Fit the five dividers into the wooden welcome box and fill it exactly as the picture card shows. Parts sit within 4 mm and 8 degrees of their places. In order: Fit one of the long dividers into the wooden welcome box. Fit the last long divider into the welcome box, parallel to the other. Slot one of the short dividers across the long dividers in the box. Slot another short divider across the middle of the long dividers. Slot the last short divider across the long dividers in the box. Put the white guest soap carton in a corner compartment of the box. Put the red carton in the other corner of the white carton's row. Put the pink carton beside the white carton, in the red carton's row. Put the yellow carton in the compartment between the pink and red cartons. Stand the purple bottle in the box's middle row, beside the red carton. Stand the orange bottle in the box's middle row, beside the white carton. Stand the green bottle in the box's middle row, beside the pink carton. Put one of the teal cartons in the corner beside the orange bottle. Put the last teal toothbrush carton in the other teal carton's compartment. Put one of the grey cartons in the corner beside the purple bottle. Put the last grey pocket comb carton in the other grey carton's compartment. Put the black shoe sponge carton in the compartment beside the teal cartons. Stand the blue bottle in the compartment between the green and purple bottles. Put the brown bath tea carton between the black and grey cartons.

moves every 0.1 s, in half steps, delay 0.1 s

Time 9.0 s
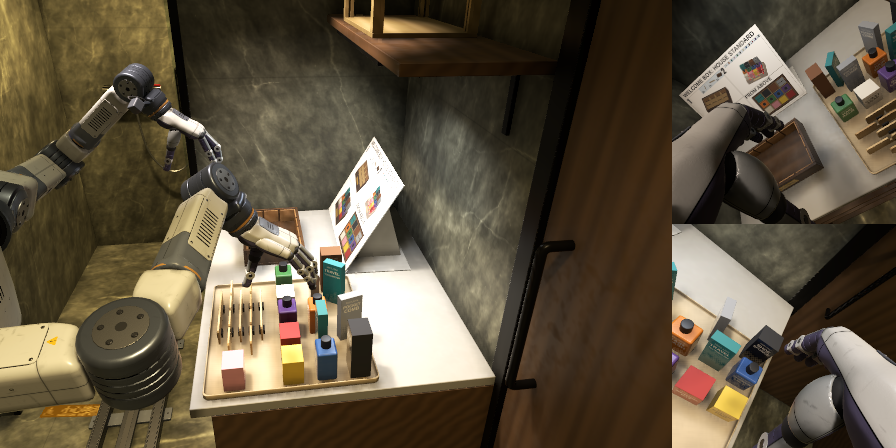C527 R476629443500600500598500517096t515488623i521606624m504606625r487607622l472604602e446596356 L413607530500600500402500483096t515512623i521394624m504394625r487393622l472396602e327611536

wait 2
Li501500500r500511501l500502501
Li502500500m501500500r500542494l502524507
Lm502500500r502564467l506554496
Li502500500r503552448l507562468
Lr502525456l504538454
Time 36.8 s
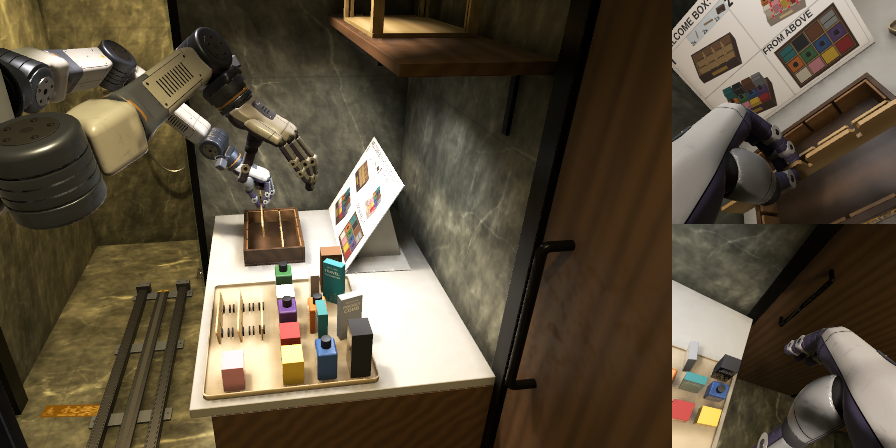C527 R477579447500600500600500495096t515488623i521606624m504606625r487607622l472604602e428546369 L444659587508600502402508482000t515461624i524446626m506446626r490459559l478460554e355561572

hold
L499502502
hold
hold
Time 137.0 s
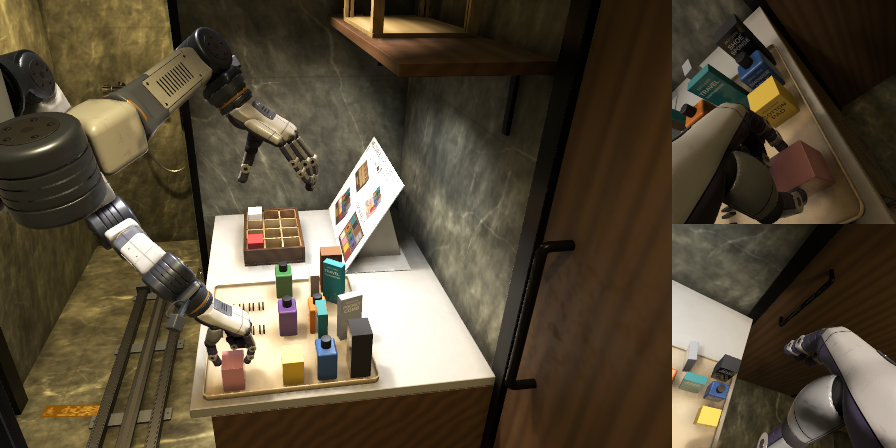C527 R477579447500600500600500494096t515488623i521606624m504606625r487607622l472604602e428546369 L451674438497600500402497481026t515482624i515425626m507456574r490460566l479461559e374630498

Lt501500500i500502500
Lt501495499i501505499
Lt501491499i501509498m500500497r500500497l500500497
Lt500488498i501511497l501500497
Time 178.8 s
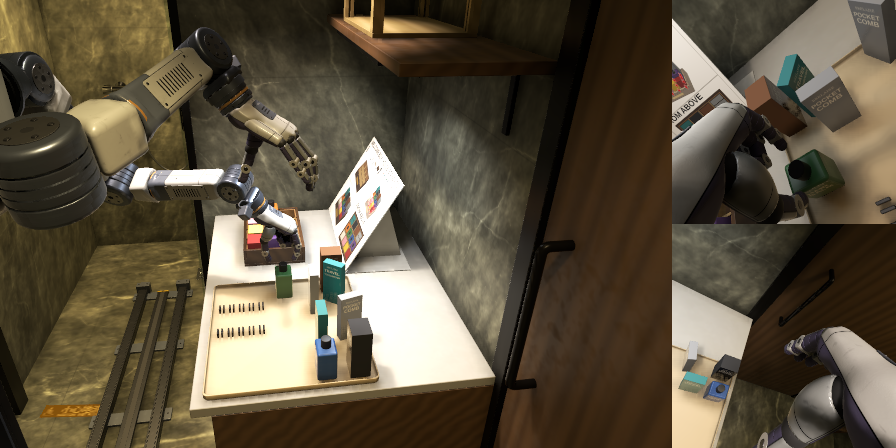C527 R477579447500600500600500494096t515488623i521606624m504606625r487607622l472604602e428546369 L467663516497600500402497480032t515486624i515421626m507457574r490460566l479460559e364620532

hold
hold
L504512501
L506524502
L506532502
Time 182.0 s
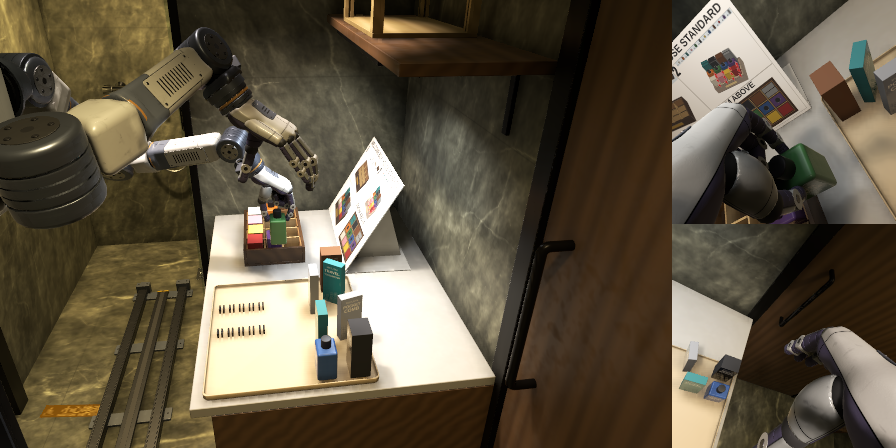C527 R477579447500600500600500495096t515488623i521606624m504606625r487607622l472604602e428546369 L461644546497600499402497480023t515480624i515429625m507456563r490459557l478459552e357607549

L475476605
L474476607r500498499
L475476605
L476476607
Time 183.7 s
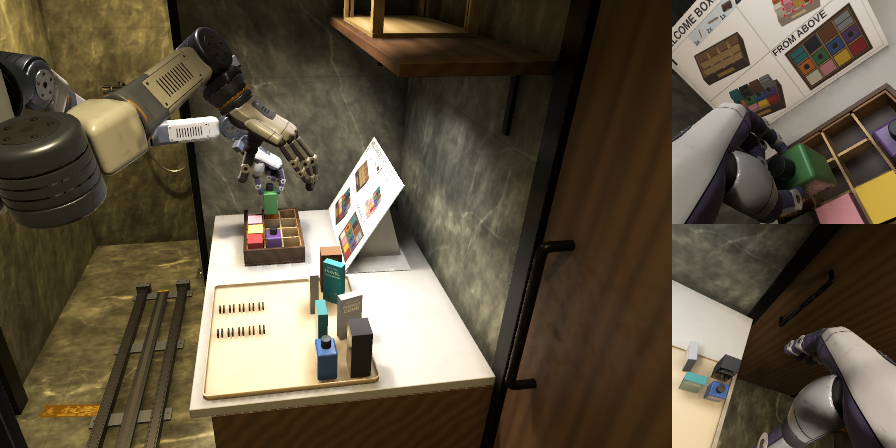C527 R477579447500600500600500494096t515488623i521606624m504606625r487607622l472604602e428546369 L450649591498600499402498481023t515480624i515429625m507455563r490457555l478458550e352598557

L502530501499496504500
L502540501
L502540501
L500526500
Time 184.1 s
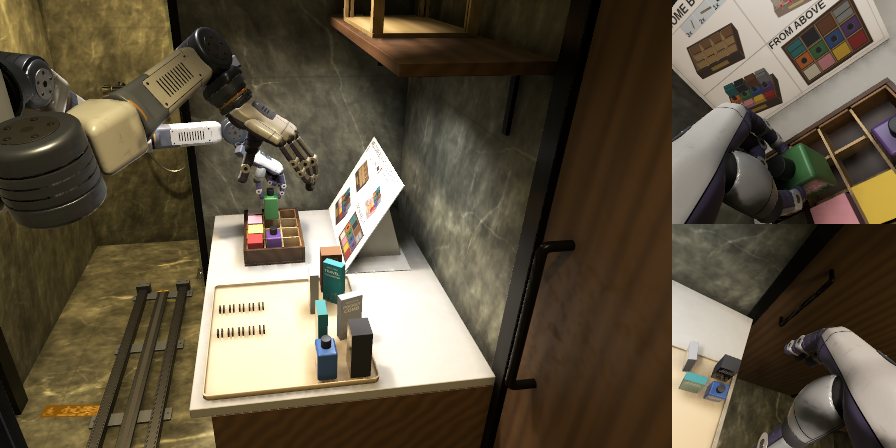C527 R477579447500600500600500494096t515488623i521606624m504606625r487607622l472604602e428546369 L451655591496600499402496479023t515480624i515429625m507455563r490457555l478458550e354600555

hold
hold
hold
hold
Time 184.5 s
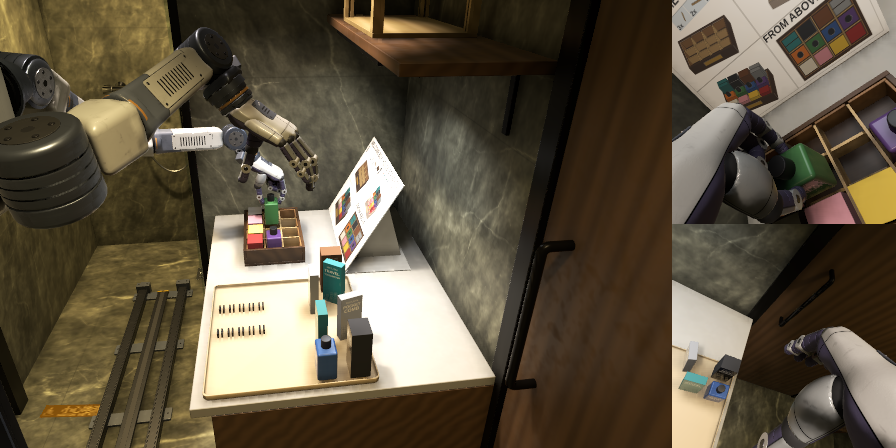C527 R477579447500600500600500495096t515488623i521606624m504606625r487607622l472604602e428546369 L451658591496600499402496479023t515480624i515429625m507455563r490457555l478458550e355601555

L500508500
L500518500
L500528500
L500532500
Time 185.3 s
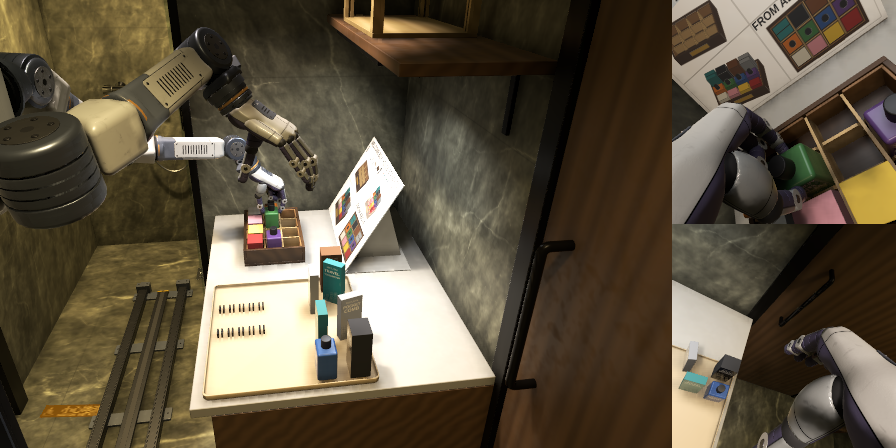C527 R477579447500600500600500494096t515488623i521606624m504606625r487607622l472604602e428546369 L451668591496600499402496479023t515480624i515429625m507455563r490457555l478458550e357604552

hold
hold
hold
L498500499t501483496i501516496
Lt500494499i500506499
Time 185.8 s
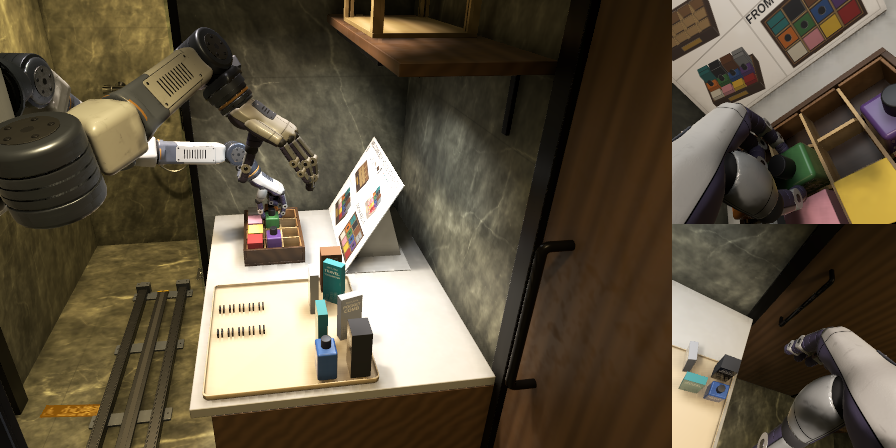C527 R477579447500600500600500495096t515488623i521606624m504606625r487607622l472604602e428546369 L451670591496600499402496479023t516480624i516429625m507455563r490457555l478458550e358605551

Lt500501500i500499500
Lt500503500i501497500
Lt500505500i501495500
Lt500505500i500495500m500501505r500502504l500502504
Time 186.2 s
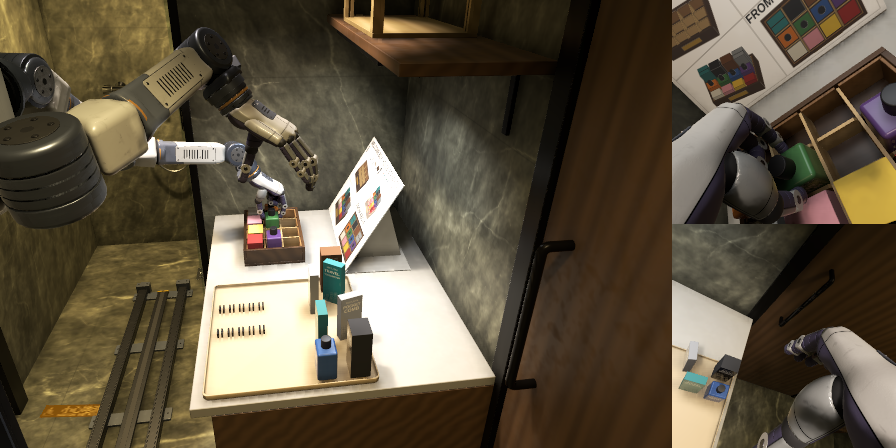C527 R477579447500600500600500494096t515488623i521606624m504606625r487607622l472604602e428546369 L451670591496600499402496479026t515482624i516426625m507455563r490457555l478458550e358605551

Lt500505500m500502507l500501503
Lm500502508r500502507l501502506
L498498499t500505500m500500506r500500504l501501503
L498478499m500499504r500500503l500500502
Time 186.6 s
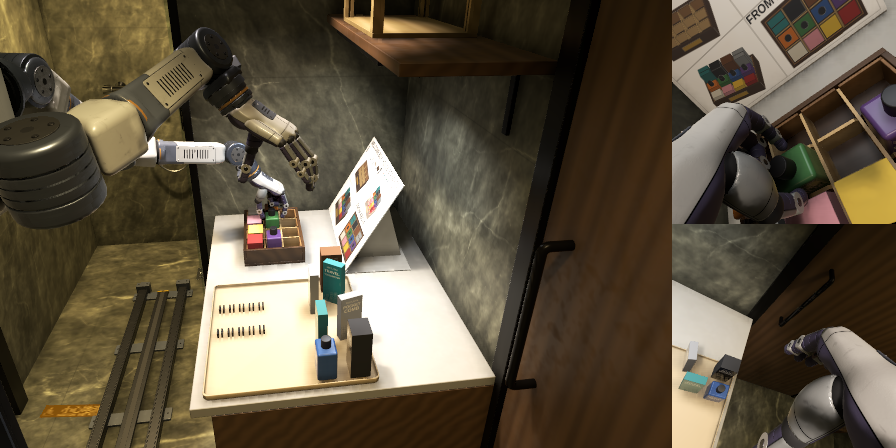C527 R477579447500600500600500494096t515488623i521606624m504606625r487607622l472604602e428546369 L451670591496600499402496479029t515483624i515421625m507458570r490459561l478460555e358605551

L501452498t500506501m499499503r500500502l500500502
L505428487t500502501r500500502
L511420468t500498500m500500501r500500502
L521432437r500500502l500500502
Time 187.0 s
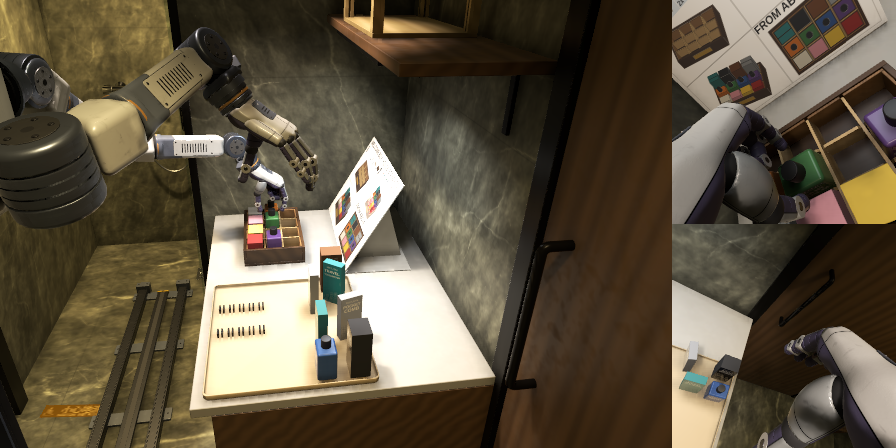C527 R477579447500600500600500495096t515488623i521606624m504606625r487607622l472604602e428546369 L451660590496600499402496479034t515488625i515421625m506457574r490459564l478461558e354601554

L529456413
L536478396501500498500r500501501
L540490388
L540496386
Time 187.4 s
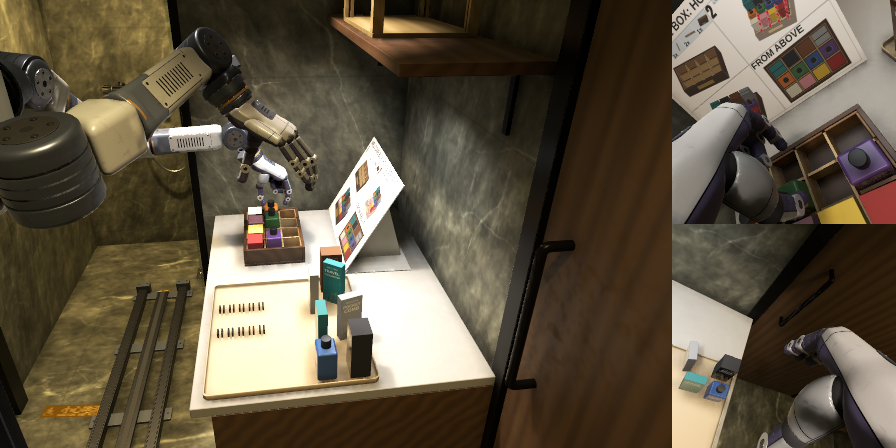C527 R477579447500600500600500494096t515488623i521606624m504606625r487607622l472604602e428546369 L457652572497600500402497479031t515485624i515421625m506457574r490460566l478461559e355604552

L540496386
L538498386
L538498386
L540496386499500498500
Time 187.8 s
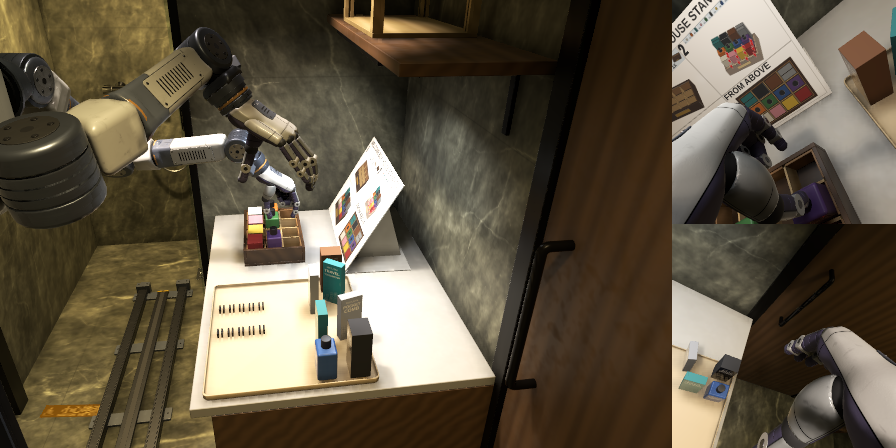C527 R477579447500600500600500494096t515488623i521606624m504606625r487607622l472604602e428546369 L465651549497600500402497479031t515485624i515421625m506457574r490460566l478461559e361610545

L540496386
L538496388
L538498386
L538498386
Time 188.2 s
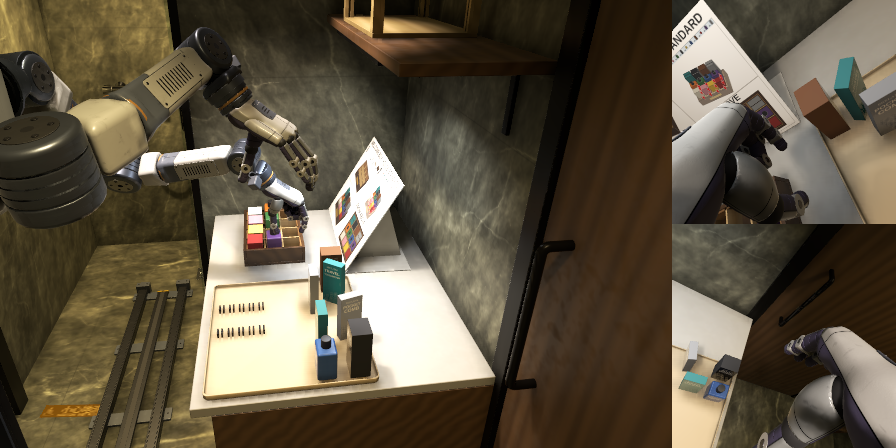C527 R477579447500600500600500494096t515488623i521606624m504606625r487607622l472604602e428546369 L473650527498600499402498479031t515485624i515421625m506457574r490460566l478461559e371616535

L541498384501500498500
L540496386
L538496388
L538496386
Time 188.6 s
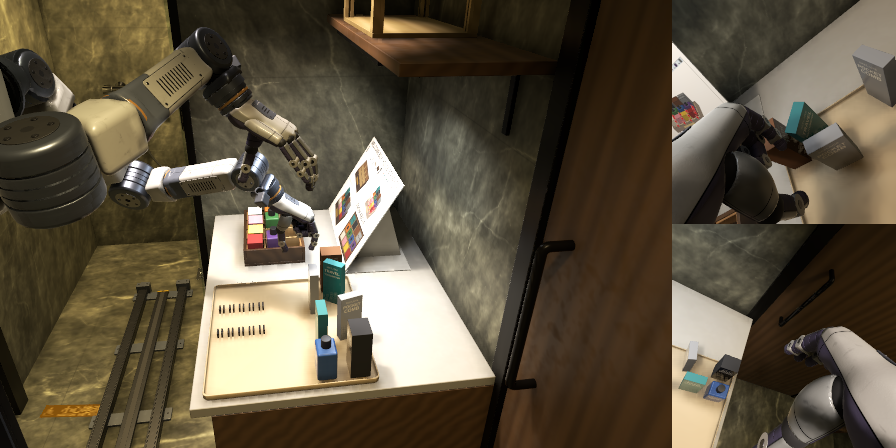C527 R477579447500600500600500494096t515488623i521606624m504606625r487607622l472604602e428546369 L481649504499600500402499479031t515485624i515421625m506457574r490460566l478461559e381620522

L538498388500498500500
L538498388501498498500
L537498390
L536502396e546490435
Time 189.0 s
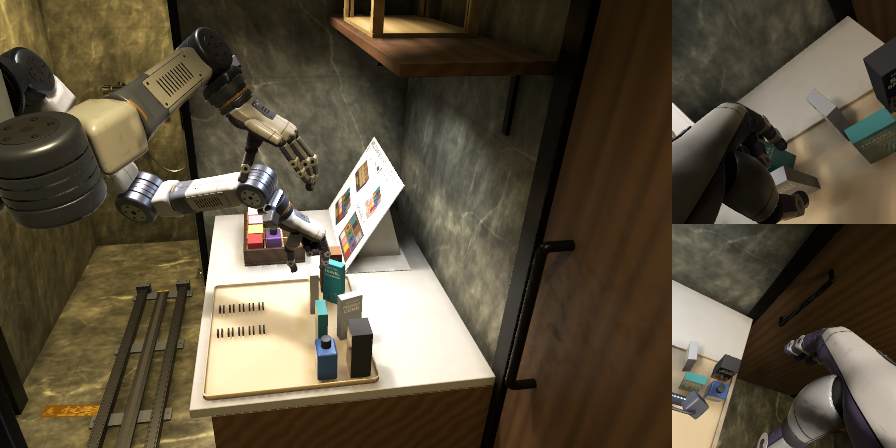C527 R477579447500600500600500494096t515488623i521606624m504606625r487607622l472604602e428546369 L488649482499600500403499478031t515485624i515421625m506457574r490460566l478461559e392620506

L530510409e544482460
L521524437e530484479
L511534466e516490494
L503526488e505496503
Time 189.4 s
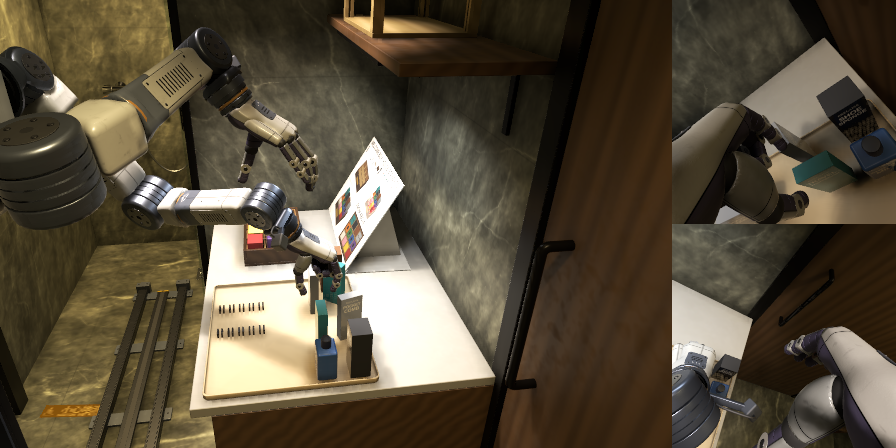C527 R477579447500600500600500494096t515488623i521606624m504606625r487607622l472604602e428546369 L494652465500600500403500478031t515485624i515421625m506457574r490460566l478461559e398618500

hold
L499500502
hold
hold
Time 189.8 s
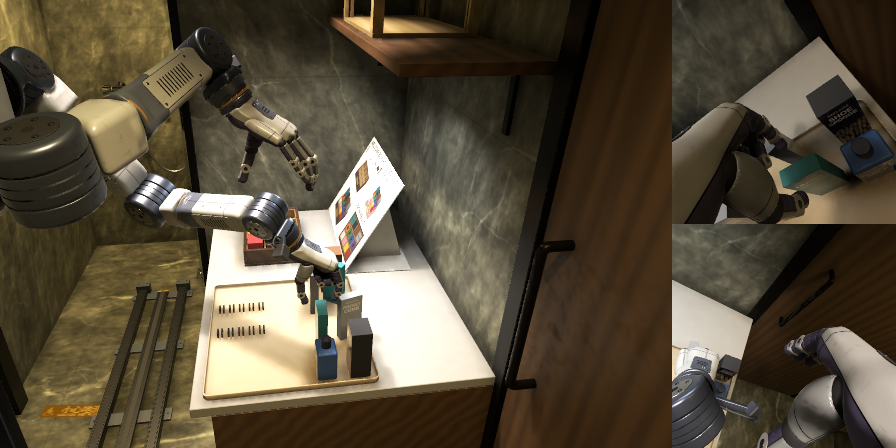C527 R477579447500600500600500495096t515488623i521606624m504606625r487607622l472604602e428546369 L494654465500600500403500478031t515485624i515421625m506457574r490460566l478461559e398617501

L502506499t500490500i500505500
L504510499500502500500
L504514499t500496500i500505500
L504514501t500497500i500505500
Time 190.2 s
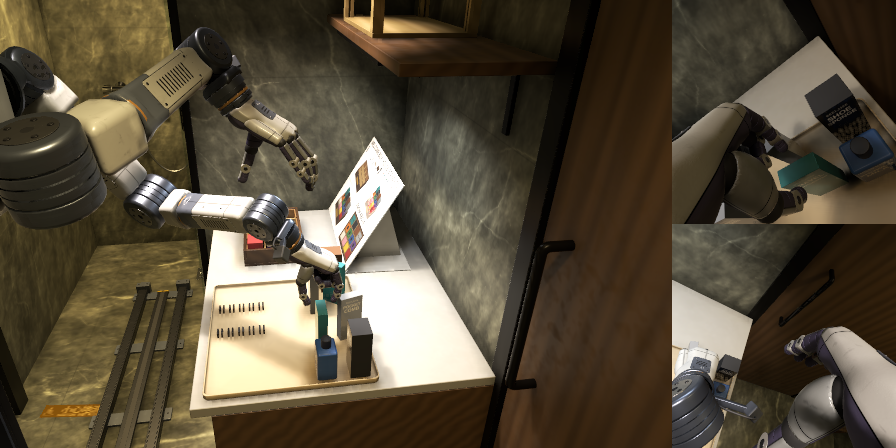C527 R477579447500600500600500494096t515488623i521606624m504606625r487607622l472604602e428546369 L494656465500600500402500478021t515477624i515426625m506457574r490460566l478461559e398617501

L502516501i500505500
L502520501l501500500
L500528500t500490498i501510498m500500498r500500498l501500498
L500530500t500496499i500504499m499500500r500499500l501500500
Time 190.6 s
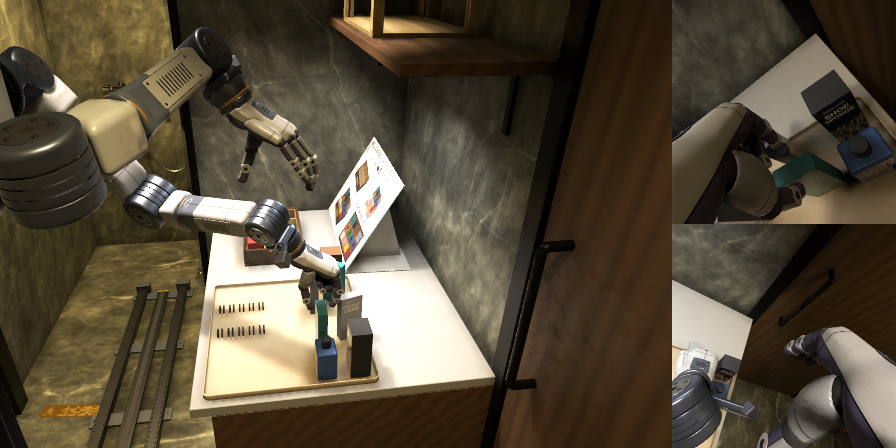C527 R477579447500600500600500494096t515488623i521606624m504606625r487607622l472604602e428546369 L495659465500600500402500479017t515476624i515431625m507457574r490460566l479460559e398618500

L500522500t501491498i501509498m500500498r500499498l500500498
Lt500505501i499496501m500500501r500500501l500500501
Li499495501
Lt499506501i499494501
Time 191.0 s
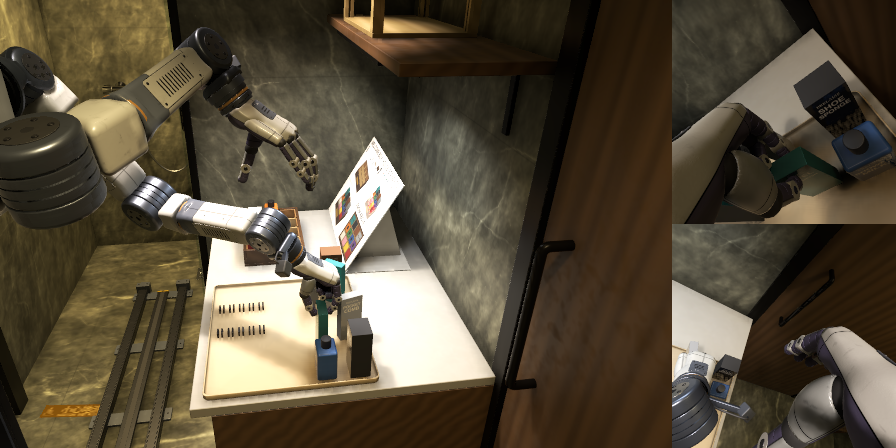C527 R477579447500600500600500494096t515488623i521606624m504606625r487607622l472604602e428546369 L495663465500600500402500479011t516472624i516435625m506457573r490460565l479461559e398618500

hold
Lt500501500i500499500
Lt500494500i500504500
Lt500495500
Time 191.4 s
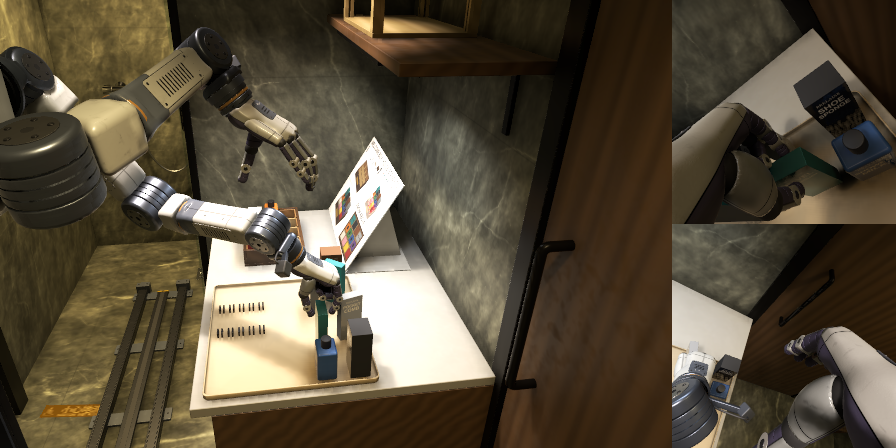C527 R477579447500600500600500494096t515488623i521606624m504606625r487607622l472604602e428546369 L495663465500600500402500479016t515475624i515431625m506457574r490460566l479461559e398618500

Li500504500
Lt500496500i500505500
Li500505500
Lt500497500i500505500
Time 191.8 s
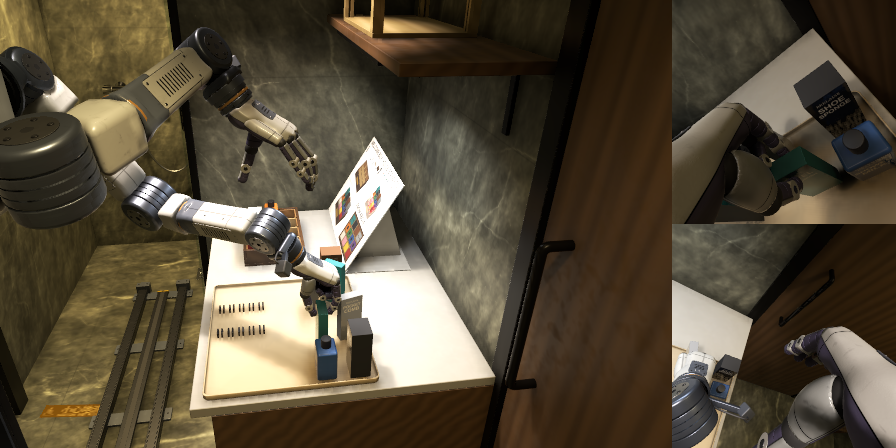C527 R477579447500600500600500494096t515488623i521606624m504606625r487607622l472604602e428546369 L495663465500600500402500479009t515470624i515436626m506457574r490460566l479461559e398618500

Lt500498499i500503499
Lt501494498i501506498m500500498r500500499l500500499
Lt501489497i502510497m500500497r500500497l500500497
Lt501489497i502510497m500500497
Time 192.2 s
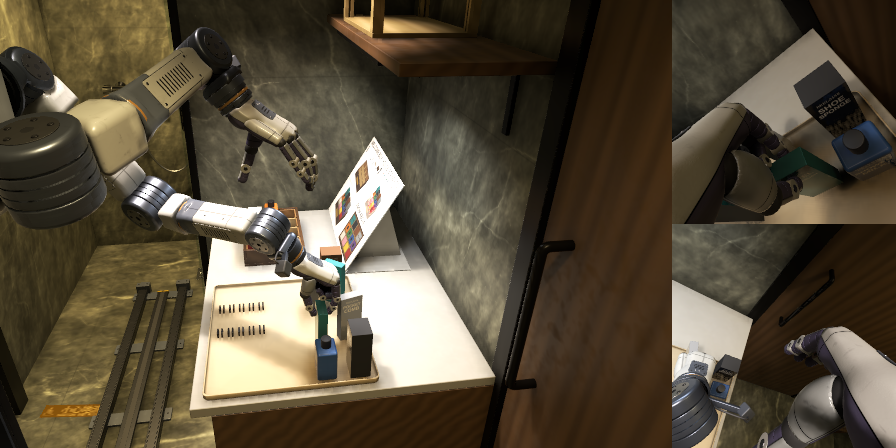C527 R477579447500600500600500494096t515488623i521606624m504606625r487607622l472604602e428546369 L495663465500600500402500479008t515469624i516438625m506456572r490460565l479460558e398618500

L500486500t501489497i502511497m500500497r500500497
L500462500i501511497m500500497r500500497l501499498
L500430500m500500497l501499498
L500404500m500500497r500500497l501499498
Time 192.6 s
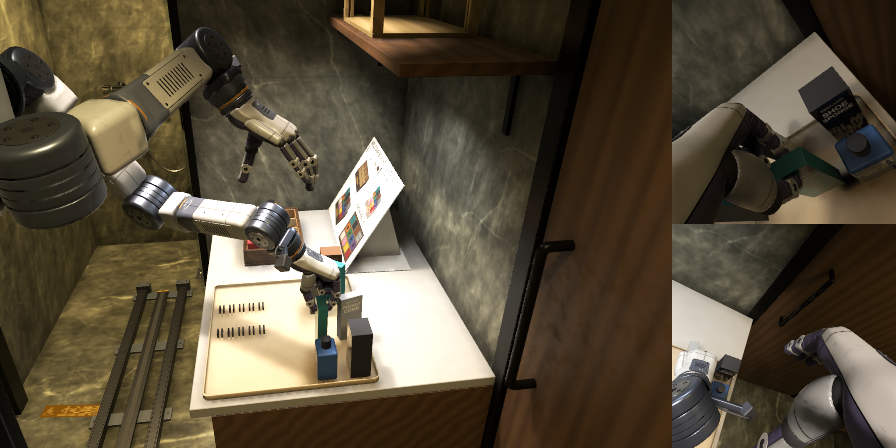C527 R477579447500600500600500495096t515488623i521606624m504606625r487607622l472604602e428546369 L495656465500600500402500479007t515469624i515438625m507456569r490460561l479460555e398617500

L499388504m500500497r500500497l500500498
L498380508
L492396531m500500497r500499498l500500498
L483422566e503482552
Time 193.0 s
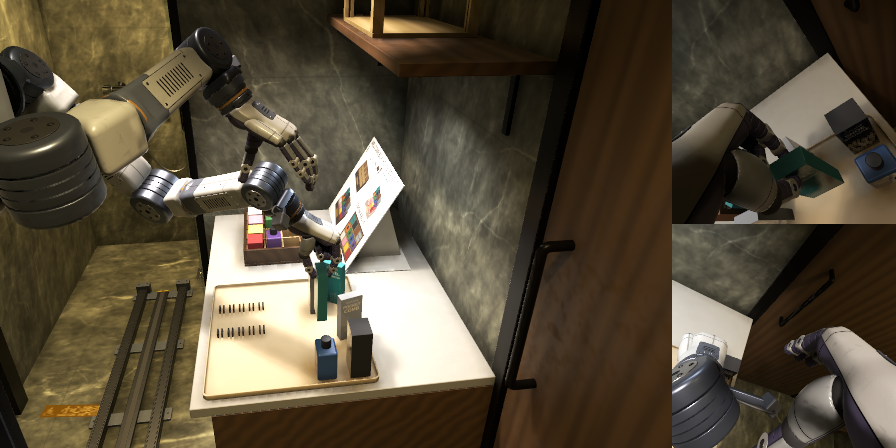C527 R477579447500600500600500495096t515488623i521606624m504606625r487607622l472604602e428546369 L494634467500600500402500479007t515469624i515438625m507456566r490460558l479460553e403613503

L474456599
L470484614m500499498r499499499l500499499
L469502620
L471508619
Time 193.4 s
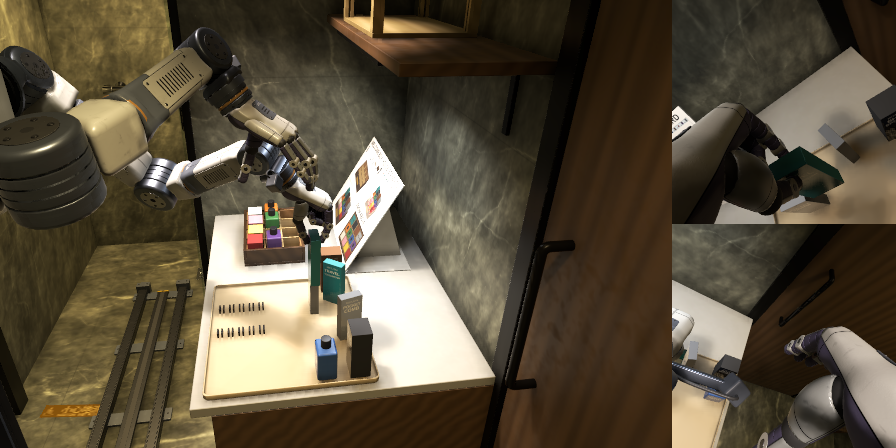C527 R477579447500600500600500495096t515488623i521606624m504606625r487607622l472604602e428546369 L489628488500600500402500479007t515469624i515438625m507455563r490458557l478459552e397613518

L472510617r500499499
L470510614
L469510618
L469508620
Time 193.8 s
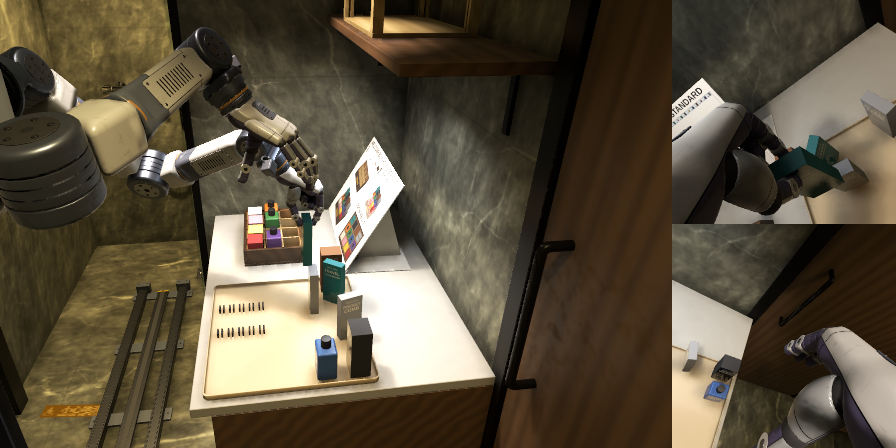C527 R477579447500600500600500494096t515488623i521606624m504606625r487607622l472604602e428546369 L483630511500600500402500479008t515469624i515438625m507455563r490458556l478458551e386612532

L469508618
L469508618
L470508616
L472508617
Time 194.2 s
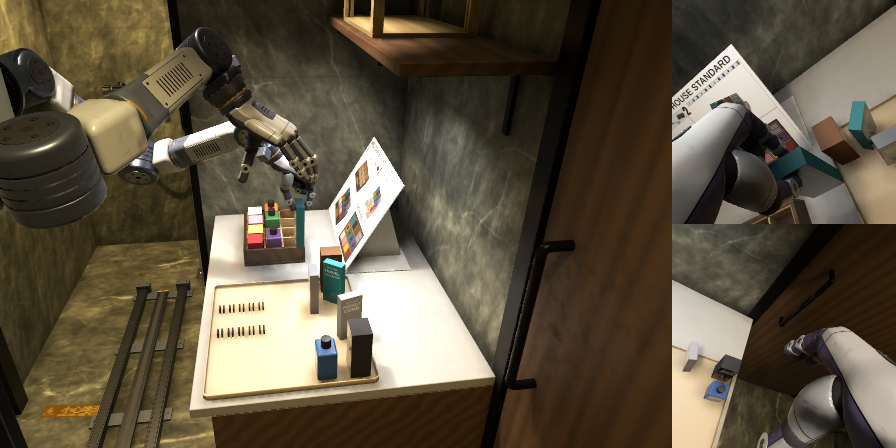C527 R477579447500600500600500495096t515488623i521606624m504606625r487607622l472604602e428546369 L477632535500600500402500479008t515469624i515438625m507455563r490458556l478458551e375608543

L471510619
L469510620
L469510618
L469508618
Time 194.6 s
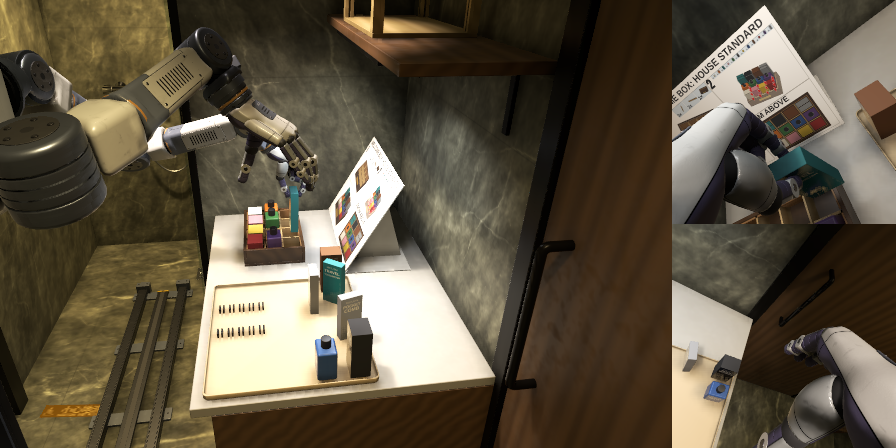C527 R477579447500600500600500495096t515488623i521606624m504606625r487607622l472604602e428546369 L471634559500600499402500479008t515469624i515438625m507455563r490458556l478458551e366602551

L470510616502498499500
L469508618
L469510618
L470508616
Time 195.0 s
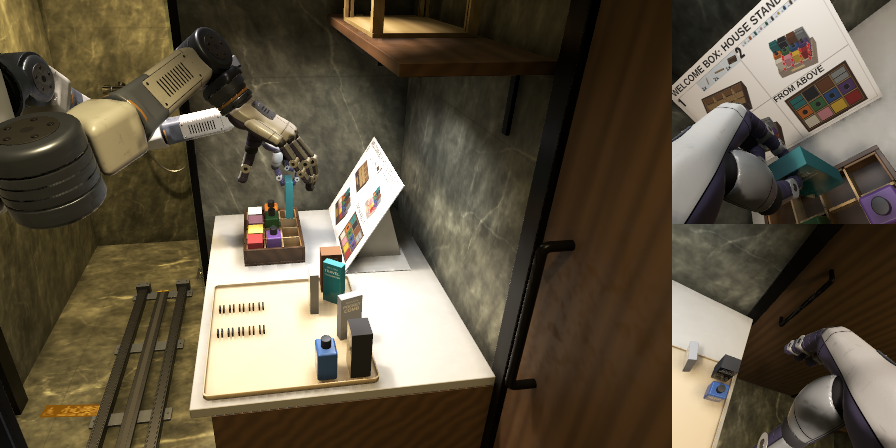C527 R477579447500600500600500494096t515488623i521606624m504606625r487607622l472604602e428546369 L464636582500600500402500478008t515469624i515438625m507455563r490458556l478458551e362597556

L471510612
L474510607
L477516589
L484520562
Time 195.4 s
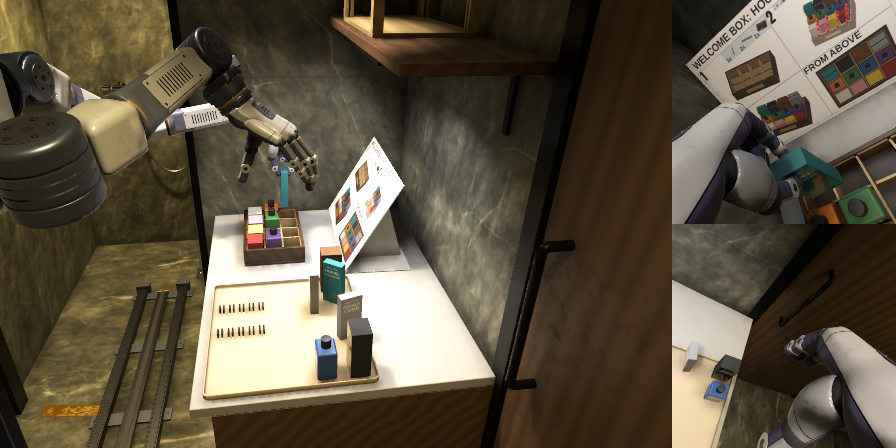C527 R477579447500600500600500494096t515488623i521606624m504606625r487607622l472604602e428546369 L459638603501600500402501478008t515469624i515438625m507455563r490458556l478458551e365593559

L491520535
hold
hold
L500500500
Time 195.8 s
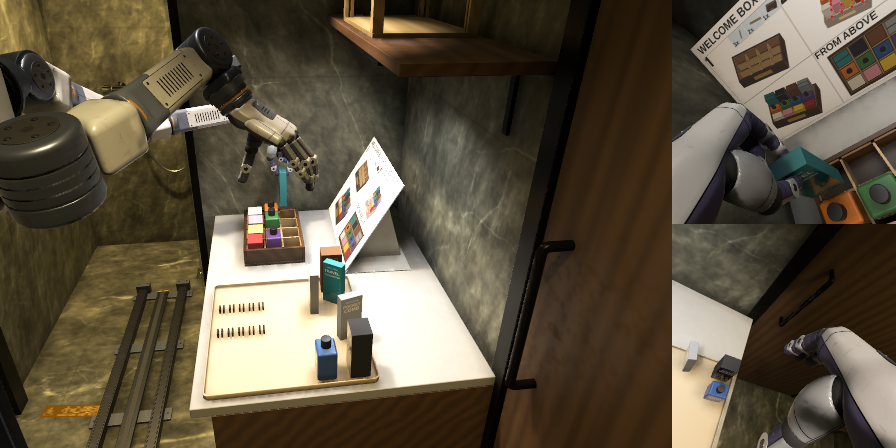C527 R477579447500600500600500494096t515488623i521606624m504606625r487607622l472604602e428546369 L458641608501600500402501478008t515469624i515438625m507455563r490458556l478458551e366592559

hold
L500502500
L502512501501502498500
L501526502501504496500
L501538502
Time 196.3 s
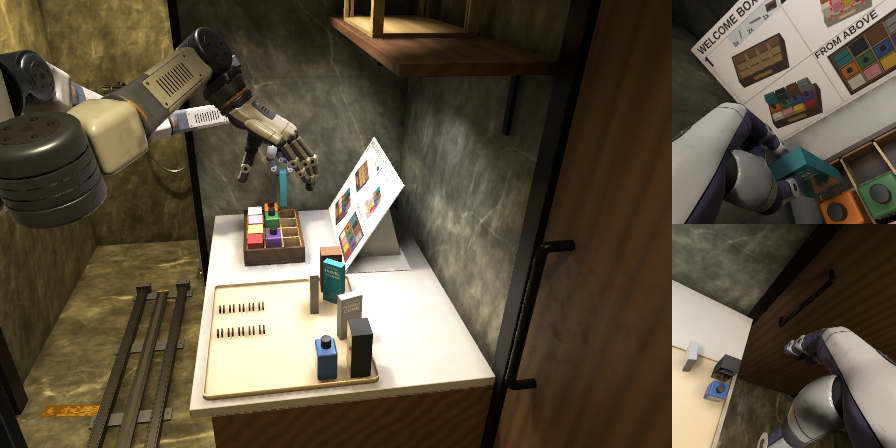C527 R477579447500600500600500494096t515488623i521606624m504606625r487607622l472604602e428546369 L458642608501600501402501479008t515469624i515438625m507455563r490458556l478458551e367593558

L502542501
L502530499
L502512501
Lt500489497r500499499
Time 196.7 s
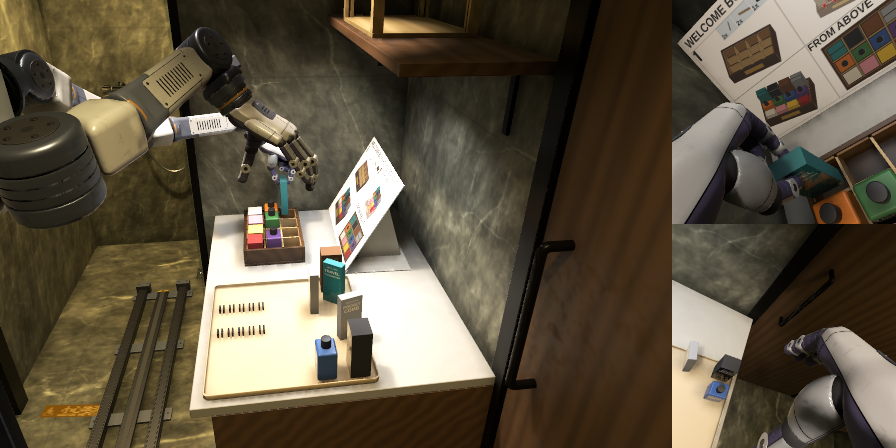C527 R477579447500600500600500494096t515488623i521606624m504606625r487607622l472604602e428546369 L458649608502600501402502480008t515469624i515438625m507455563r490458556l478458551e368595556

hold
hold
L500502500
L500508500
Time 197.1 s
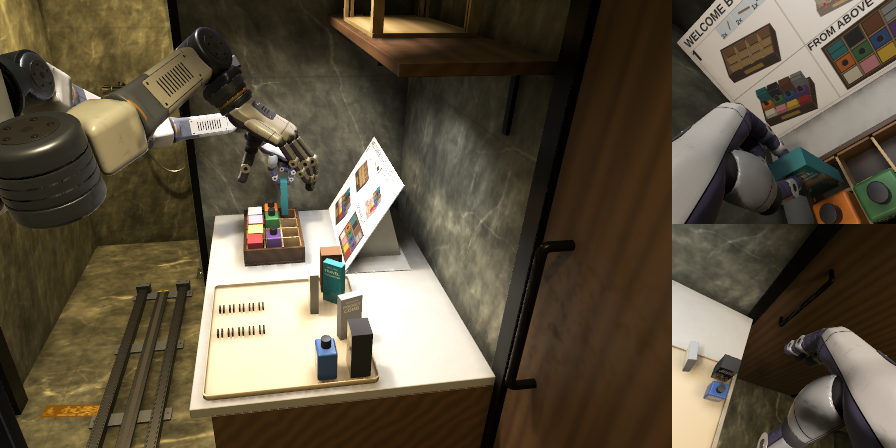C527 R477579447500600500600500495096t515488623i521606624m504606625r487607622l472604602e428546369 L458649608502600501402502480007t515469624i515438625m507455563r490457556l478458551e369595556

L501512498500502500500
L501512498
L500512500
L500512500
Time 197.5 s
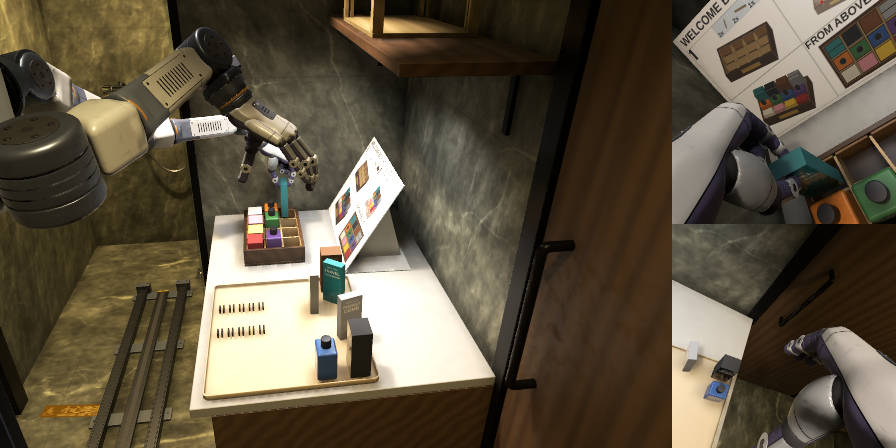C527 R477579447500600500600500494096t515488623i521606624m504606625r487607622l472604602e428546369 L459651608502600501402502480007t515469624i515438625m507455563r490457556l478458551e369596556

L500512500
L500512500
L498512501
L498512499
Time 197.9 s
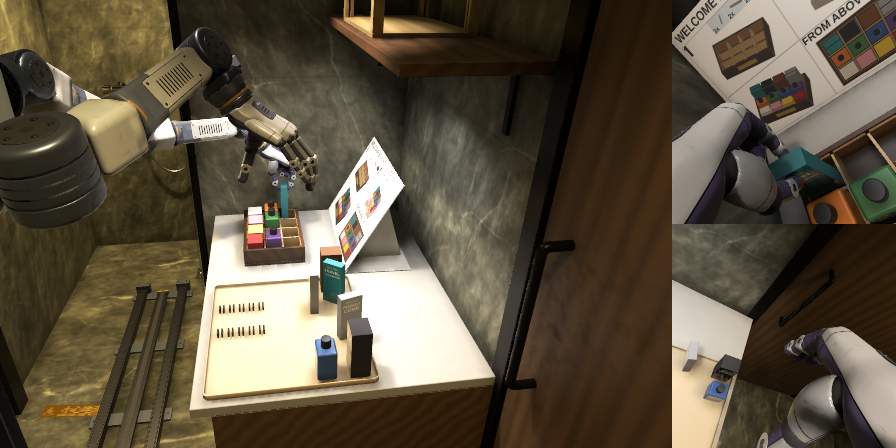C527 R477579447500600500600500494096t515488623i521606624m504606625r487607622l472604602e428546369 L458654608502600501402502480007t515469624i515438625m507455563r490457556l478458551e370596555

L498512499
L498512499
L498512499
L498512499
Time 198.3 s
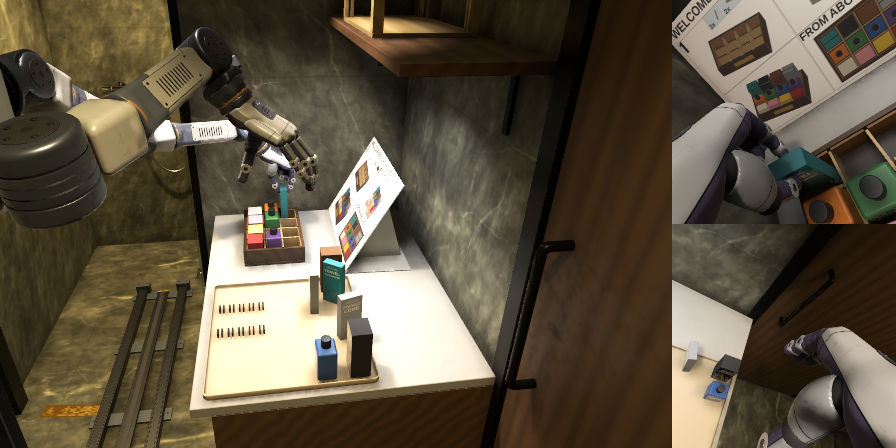C527 R477579447500600500600500494096t515488623i521606624m504606625r487607622l472604602e428546369 L458656608502600501402502480007t515469624i515438625m507455563r490457556l478458551e370597555

L498512499
L498512499
L498512499
L498512499
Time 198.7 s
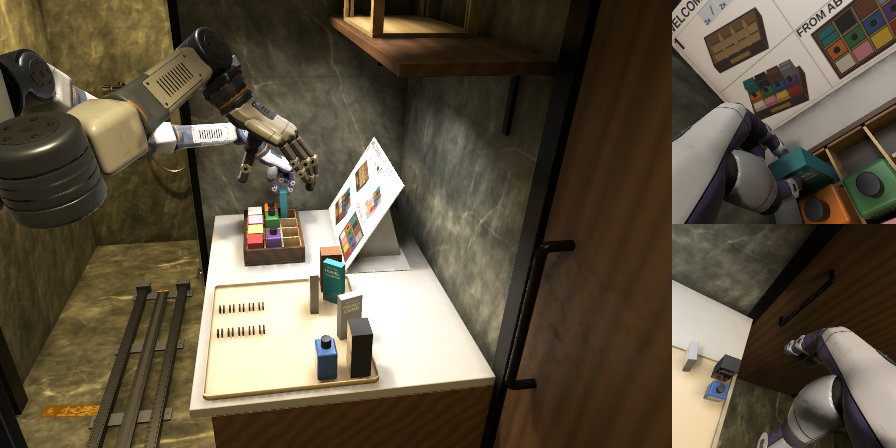C527 R477579447500600500600500494096t515488623i521606624m504606625r487607622l472604602e428546369 L458658608502600501402502480007t515469624i515438625m507455563r490457556l478458551e371598554

L500512500
L500512500
L500510500
hold
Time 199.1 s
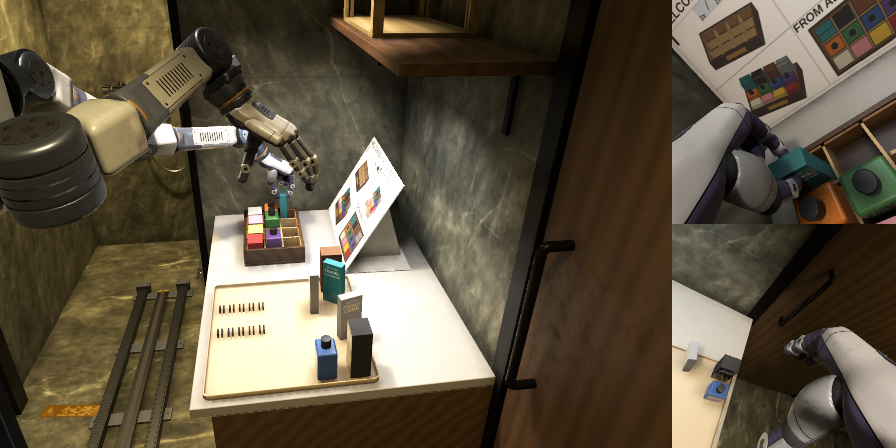C527 R477579447500600500600500494096t515488623i521606624m504606625r487607622l472604602e428546369 L458661608502600501402502480007t515469624i515438625m507455563r490457556l478458551e372598553

hold
hold
Lt501495499i501506499
Lt500499500i500501500
Lt500502500i500498500
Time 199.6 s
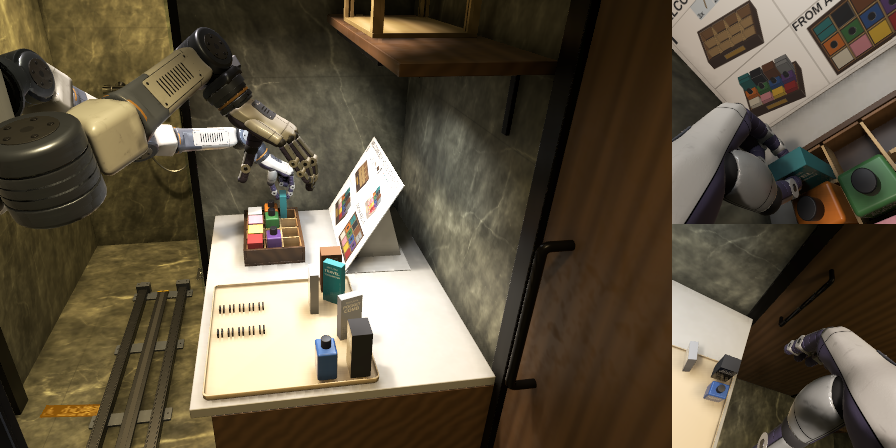C527 R477579447500600500600500495096t515488623i521606624m504606625r487607622l472604602e428546369 L458661608502600501402502480008t515469624i515438626m507455563r490457556l478458551e372598553

Lt500504500i500496500
Lt500510500i500490500m500500502r500501502l500501502
Li500490499m500503504r500503503l500501504
Lt500506500i500494499m500501509r500502506l500501503
